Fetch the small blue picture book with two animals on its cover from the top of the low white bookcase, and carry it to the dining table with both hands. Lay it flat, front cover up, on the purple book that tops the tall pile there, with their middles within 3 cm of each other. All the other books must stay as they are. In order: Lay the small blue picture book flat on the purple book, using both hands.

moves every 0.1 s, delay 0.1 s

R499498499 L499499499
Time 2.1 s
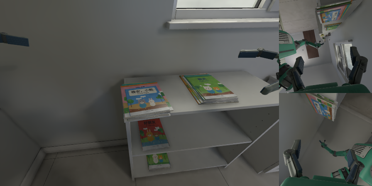C538 R578536323406531516495532405116e661558247 L427520320592534521477502597116e356491227

B495498496
B484493487
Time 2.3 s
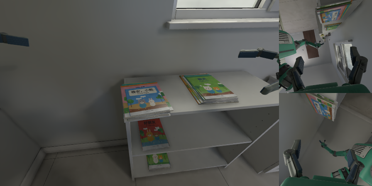C538 R578536323406531515495532405116e662558247 L427520320592534521477502597116e356491227

B469487476
B457481466
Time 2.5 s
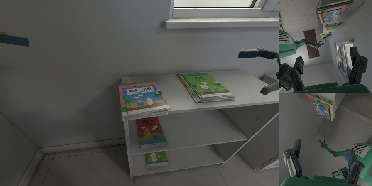C538 R578535323407532515495532405116e662558249 L427521320592533521477502597116e357491226

B450479460
B450479460
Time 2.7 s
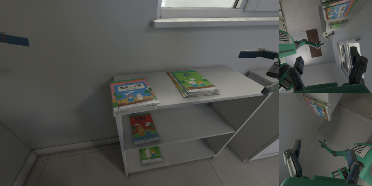C538 R579535323406532515495532405116e661559252 L428520320592533521477502597116e356491227

B456482466
B469487475
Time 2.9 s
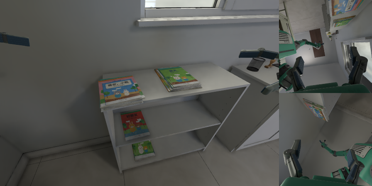C538 R578536323406531516495532405116e659559251 L428520320592534521477502597116e354491227

B485495487
hold
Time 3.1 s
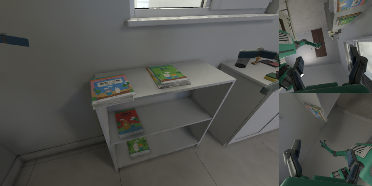C538 R578536323406531516495532405116e659558250 L427520320592534521477501597116e354491228

hold
hold
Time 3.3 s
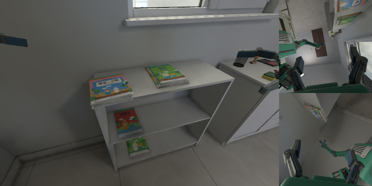C538 R577536323406531515495532405116e660558248 L426520320592534521477502597116e355492226

R502498496
hold
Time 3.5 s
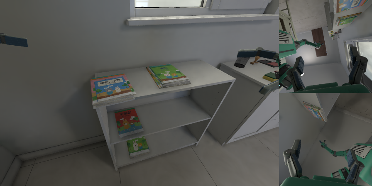C538 R577535323406532515495532405116e662558248 L426521320592533521477502597116e356492227

hold
hold
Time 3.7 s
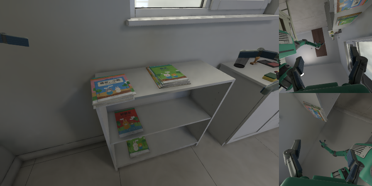C538 R578536323406531516495532405116e662558247 L427520320592534521477502597116e357492227

hold
hold
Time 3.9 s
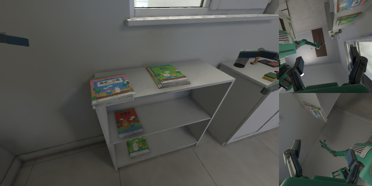C538 R578536323406531515495532405116e661558247 L427520320592534521477502597116e356491227

hold
R487505502505500498489 L505507508501500505486
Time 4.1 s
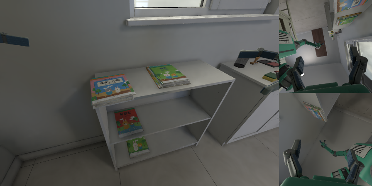C538 R578536323406531515495532405116e661558247 L427520320592534521477502597116e356491227

R475512505509500497476 L511515517502501510467
R464519508513500496500 L517522527503502514500
